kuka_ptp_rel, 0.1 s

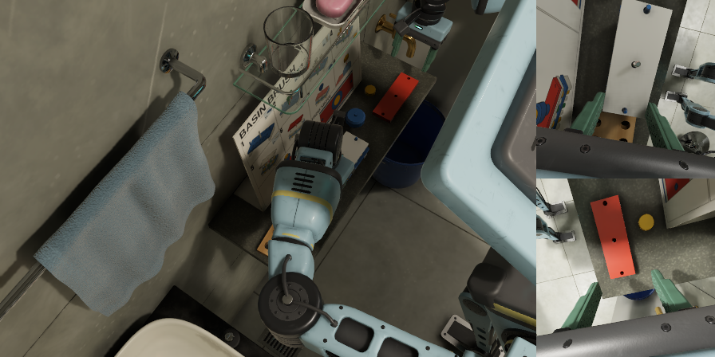R joints 109 63 -83 93 94 -82 -60, 525 -368 59, 0 18 -98, 100 0 0, 70. L joints 110 14 -89 84 85 -79 -21, 525 -12 38, 0 -17 -99, -100 2 0, 57. Torso joints 379. Base. Camera 276 448 1101, 30 -33 -90, -82 -58 -6

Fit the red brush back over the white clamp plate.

R: PTP_REL {A1 -1.59, A2 -0.11, A3 -0.30, A4 0.24, A5 -0.92, A6 1.66, A7 0.23}
L: GRIP(47.3)
